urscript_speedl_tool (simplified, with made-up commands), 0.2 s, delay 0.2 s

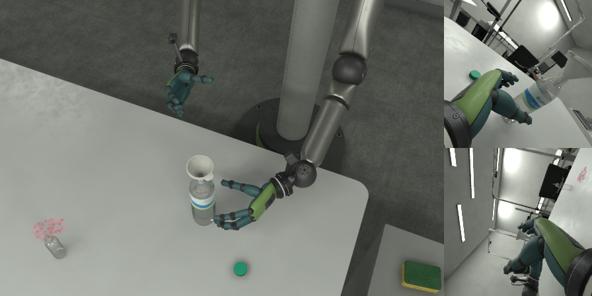R -82 929 811, 58 -46 -67, -74 5 -68, 96, tips 15 -9 124, 21 102 125, 4 102 125, -12 103 122, -28 102 104. L -6 1070 564, -98 15 16, 16 0 99, 91, tips 15 6 125, 21 -100 126, 4 -100 126, -13 -100 122, -28 -99 105. Camera 1930, -1 83 56, 100 1 0

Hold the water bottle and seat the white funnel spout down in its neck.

right: speedl(in_tool([0.000, 0.000, 0.000, 0.00, 0.00, 0.00]), a=5)
right: rq_move(0)
right: set_thumb([0.000, 0.000, 0.000])
right: set_index([0.000, 0.000, 0.000])
right: set_middle([0.000, 0.000, 0.000])
right: set_ring([0.000, 0.000, 0.000])
right: set_little([0.000, 0.000, 0.000])
left: speedl(in_tool([0.043, -0.002, -0.141, 0.00, 0.00, 0.00]), a=5)
left: rq_move(2)
left: set_thumb([0.000, 0.000, 0.000])
left: set_index([0.000, 0.000, 0.000])
left: set_middle([0.000, 0.000, 0.000])
left: set_ring([0.000, 0.000, 0.000])
left: set_little([0.000, 0.000, 0.000])
